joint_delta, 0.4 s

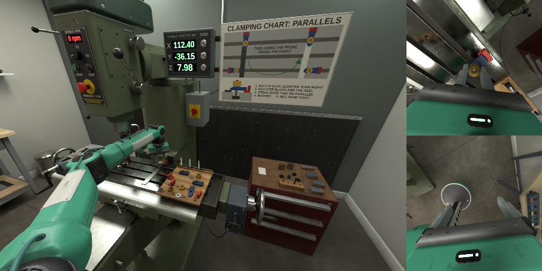R joints 162 71 -124 111 -57 115 -140, 393 -423 380, 0 0 -100, 0 -100 0, 110. L joints 76 62 -72 54 81 -91 -139, 639 671 37, 0 1 -100, 76 -64 0, 29. Torso joints 678. Base. Head 32 24. Camera 133 50 553, 77 48 -41, 53 -85 0

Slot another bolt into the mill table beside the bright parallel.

L501500500501500499492510 B500500500
